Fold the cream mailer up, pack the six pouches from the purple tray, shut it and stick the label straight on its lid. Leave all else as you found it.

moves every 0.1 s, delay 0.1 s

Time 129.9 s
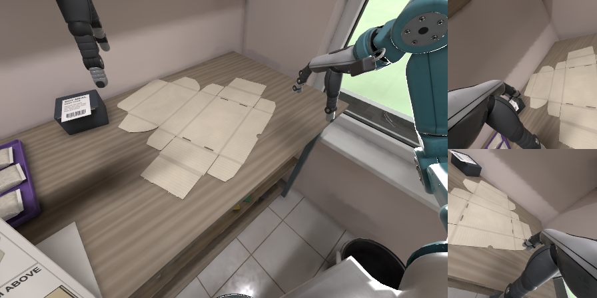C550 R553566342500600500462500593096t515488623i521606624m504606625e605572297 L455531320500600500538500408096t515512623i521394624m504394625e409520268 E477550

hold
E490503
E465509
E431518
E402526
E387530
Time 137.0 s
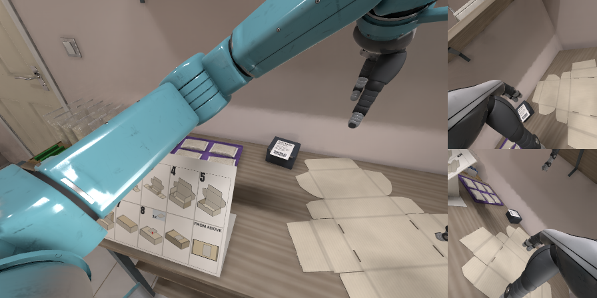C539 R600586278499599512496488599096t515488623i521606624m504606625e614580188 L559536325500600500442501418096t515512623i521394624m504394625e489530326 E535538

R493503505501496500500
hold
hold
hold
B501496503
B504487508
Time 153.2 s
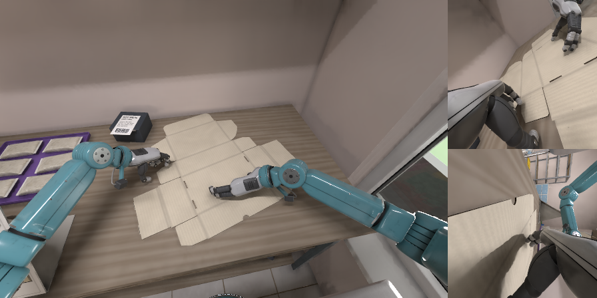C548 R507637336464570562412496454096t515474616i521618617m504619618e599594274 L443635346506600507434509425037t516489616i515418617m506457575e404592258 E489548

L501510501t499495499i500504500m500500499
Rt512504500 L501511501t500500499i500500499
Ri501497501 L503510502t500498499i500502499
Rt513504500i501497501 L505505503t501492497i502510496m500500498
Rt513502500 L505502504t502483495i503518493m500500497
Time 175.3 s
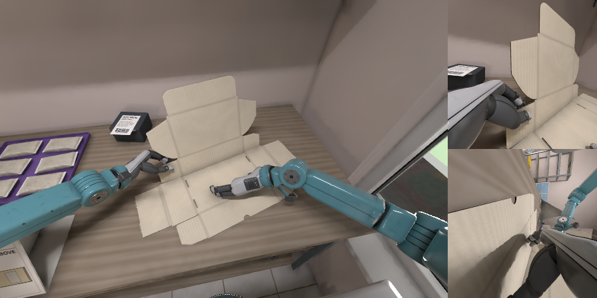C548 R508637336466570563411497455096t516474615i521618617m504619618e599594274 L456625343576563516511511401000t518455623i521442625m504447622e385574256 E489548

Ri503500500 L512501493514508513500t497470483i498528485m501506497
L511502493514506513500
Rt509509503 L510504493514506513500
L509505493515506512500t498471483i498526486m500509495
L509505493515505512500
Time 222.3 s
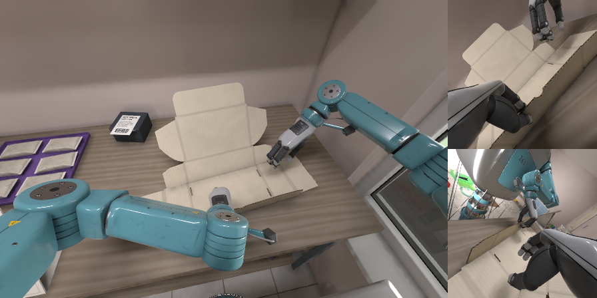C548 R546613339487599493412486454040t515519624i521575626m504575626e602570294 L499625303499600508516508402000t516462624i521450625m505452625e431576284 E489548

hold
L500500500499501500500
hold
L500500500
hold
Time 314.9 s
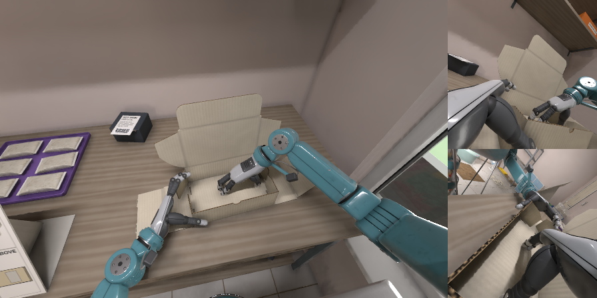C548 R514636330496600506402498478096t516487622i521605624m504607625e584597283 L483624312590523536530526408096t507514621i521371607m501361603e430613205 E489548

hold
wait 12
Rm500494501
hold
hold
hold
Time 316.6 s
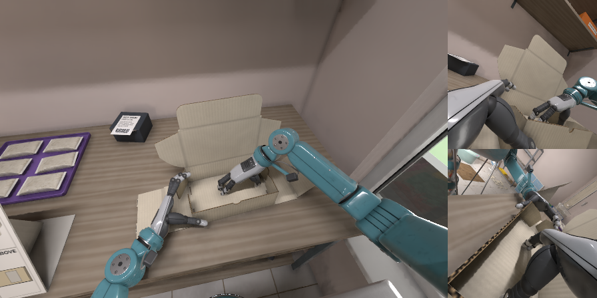C548 R514636330496600506403497478096t516487622i521605624m504606625e584597283 L483624312591523536529526408096t507514621i521371607m501361603e430613205 E489548

hold
Rm500494502
hold
hold
hold
hold
hold
hold
Rm500494503
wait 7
Rm500494501
hold
hold
hold
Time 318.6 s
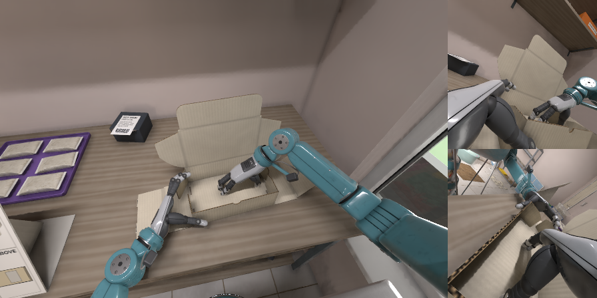C548 R514636330496600506403497478096t516487622i521605624m504606625e584597283 L483624312591523536529526408096t507514621i521371607m501361603e430613205 E489548

hold
hold
hold
hold
hold
hold
hold
hold
hold
hold
Rm500494502
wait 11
Rm500494503
hold
hold
hold
hold
Lt494500499
Rm500494501 Lt484504495
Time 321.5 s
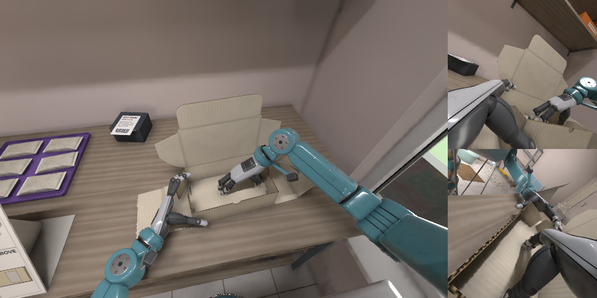C548 R514636330495600506403497478096t516488622i521605624m504606626e584597283 L483624312591523536529526408096t507514621i521371607m500361603e430613205 E489548

Lt485503496
Lt489500497
Lt492497498
Lt492498497
hold
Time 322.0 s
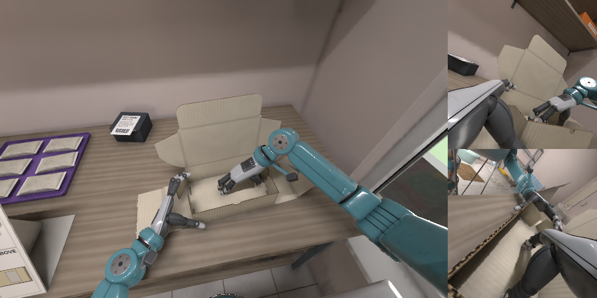C548 R514636330496600506403497478096t516488622i521605624m504606625e584597283 L483624313590523536530526408096t490518615i521371607m500361603e430613205 E489548

L500507502
hold
hold
hold
Rm501495502
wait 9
Rm500494502
hold
hold
hold
hold
hold
hold
hold
Rm500494501
hold
hold
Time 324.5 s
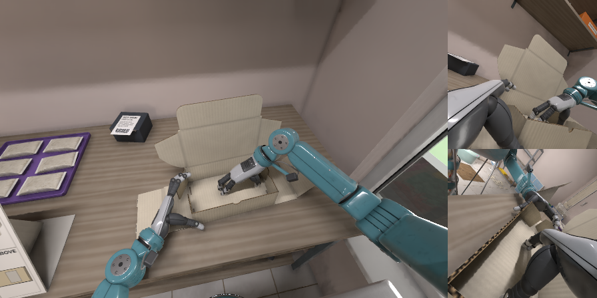C548 R514636330496600506403497478096t516488622i521605624m504606625e584597283 L483624312590523536530526408096t487518613i521371607m501361603e430613205 E489548

hold
Rm500494502
hold
hold
hold
hold
Rm500494503
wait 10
Rm500494501
hold
hold
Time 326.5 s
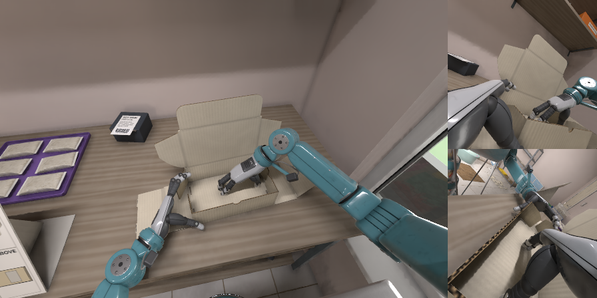C548 R514636330496600506403497478096t516488622i521605624m504606626e584597283 L483624312590523536530526408096t486518613i521371607m501361603e430613205 E489548

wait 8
Rm501494502
hold
hold
hold
hold
hold
Rm500494503
hold
hold
Rm500494502
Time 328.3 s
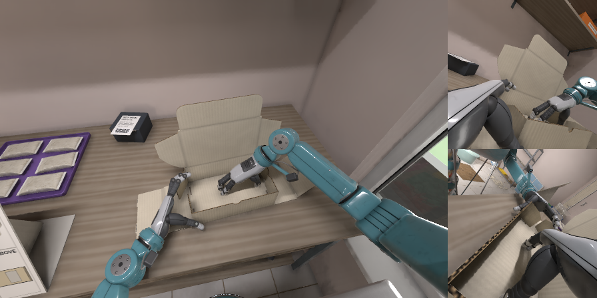C548 R514636330495600506403497478096t516488622i521605624m504606626e584597283 L483624312590523536530526408096t486518613i521371607m501361603e430613205 E489548

hold
hold
hold
hold
Rm500494501
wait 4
Rm500494502
hold
L500506502
L500506500
L501507499
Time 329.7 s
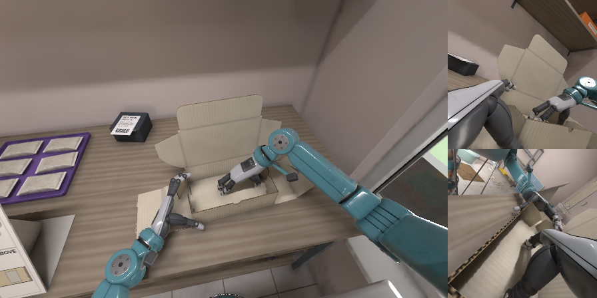C548 R514636330496600506403497478096t516488622i521605624m504606625e584597283 L483624312590523536530526408096t486518613i521371607m500361603e430613205 E489548

hold
Lt498498501
hold
Lt498498500
hold
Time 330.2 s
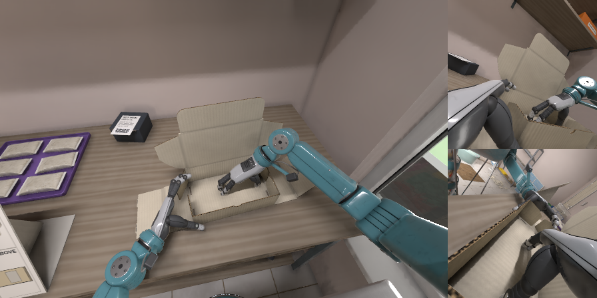C548 R514636330496600506403497478096t516488622i521605624m504606625e584597283 L483624311591523536530526408096t484516614i521371607m500361603e430613204 E489548

hold
hold
hold
hold
Rm501494502
hold
hold
hold
hold
hold
hold
Rm500494502
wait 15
R502494498t501514504i500497501m500494501
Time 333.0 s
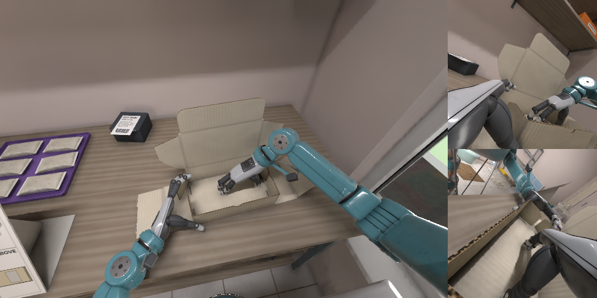C548 R514636330496600506403497478096t516488622i521605624m504606625e584597283 L484624311591523536530526408096t484517613i521371607m500361603e430613204 E489548

R502473499t500519503i500491501m500490500
R505455503499501500500t498518502i500488501m500490500e504490510
R512453504499501501500t498510500i500489500m500489500 Lt498498501
R524461507497502502500t499507500i500491500m500488500 Lt497497500
R534468510496503503500t500506499i500490499m500489499
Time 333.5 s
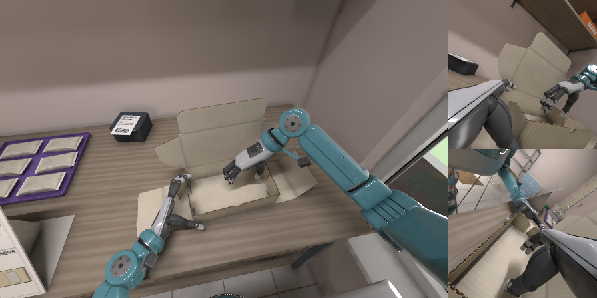C548 R518618330496600504402497479068t515509625i521591626m504592626e587593286 L484624311591523535529526408096t482514614i521371607m500361603e430613203 E489548

R541475512496504503500t500507500i500490500m500488500
R543480513497504503500t500501500i500491500m500495500 Lt498498500
R545488515497503502500t500502500i500495500m500495500 Lt498496501
R546496516498503502500t500505499i500496499 Lt498496501
R547503517t501522496i500487498m500492498 Lt498497500
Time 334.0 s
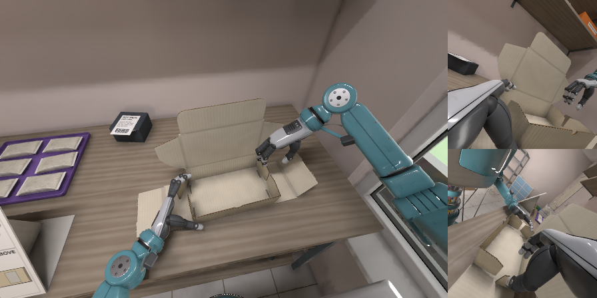C548 R541607336491600499401490486049t515515625i521578625m504579625e598586286 L484624311591523535529525408096t480513613i521371607m500361603e430613203 E489548

R546508517500502500500t500501500i500499500m500499500
R546510517i500503501
R543511516500501499500
R526507510500501499500
R509503504t500498500
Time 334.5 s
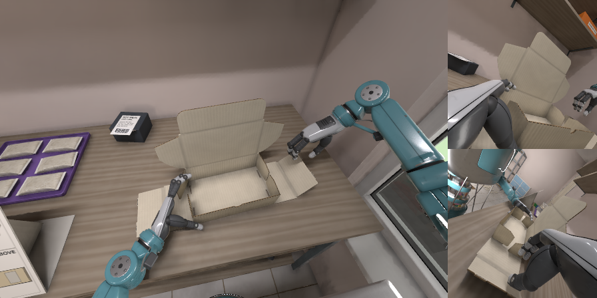C548 R564611344489599499401489489044t515518624i521577626m504577625e605581284 L484624311591523535529525408096t479513613i521371607m500361603e430613203 E489548

hold
hold
R502511503500500499500
R504522506500500498500
R503526505
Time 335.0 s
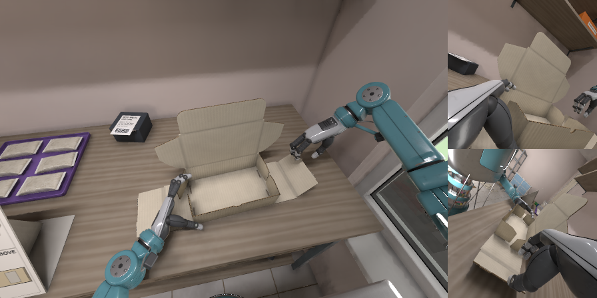C548 R566614345491600499401491489046t515517624i521577626m504577625e606580284 L484624311591523535529525408096t479513613i521371607m500361603e430613204 E489548

R501525503
R500525501
R499524500
R495520499500500501500
R492515498500500502500
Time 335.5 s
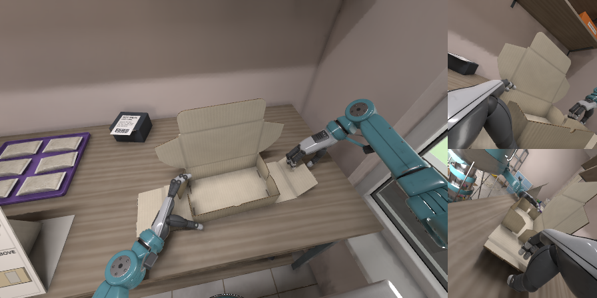C548 R566627346491600499401491489046t515516624i521577626m504577625e603584284 L484624311591523535529525408096t479513613i521371607m500361603e430613203 E489548

R488509498500500503500
R486505497500500504500
R485503496499500505500
R486502497499500504500
R491501499
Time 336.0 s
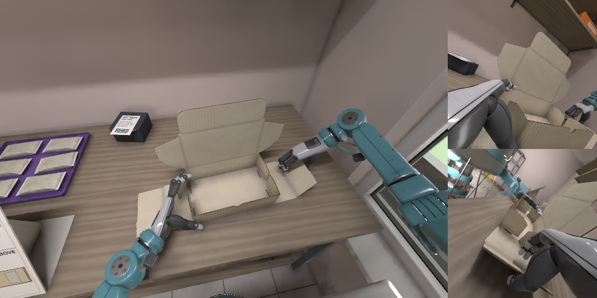C548 R559631344484599498402484489046t515516624i521577626m504577625e600587282 L484624311591523535529525408096t479513613i521371607m500361603e430613203 E489548

R497501500500500501500
hold
hold
Rt500503500i500497500m500497500
Rt500505500i500494500m500495500
Rt500501500m500495500
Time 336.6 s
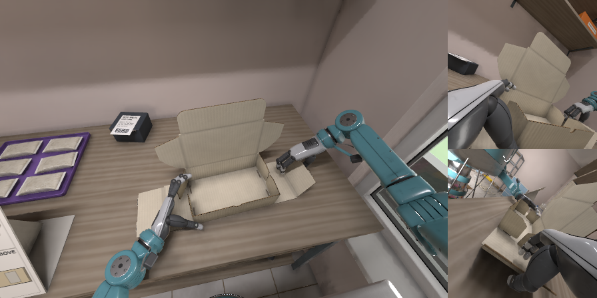C548 R558631344483599498402483489044t515517624i521576626m504576625e600588282 L484624311591523535529525408096t479513613i521371607m500361603e430613203 E489548

Rt500499500i500494500m500495500
Ri500494500m500495500
Ri500494500m500495500
Ri500494500m500495500
Ri500494500m500495500
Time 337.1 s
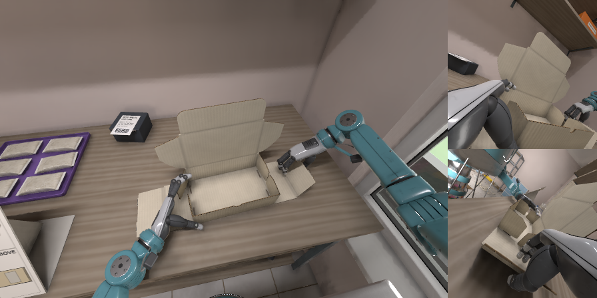C548 R558631344483599498402483489035t515517624i521566626m504568625e600588282 L484624311591523535529525408096t479513613i521371607m500361603e430613204 E489548

Ri500494500m500495500
Ri500494500m500495500
Ri500494500m500495500
Ri500493500m500495500
Ri500493500m500495500
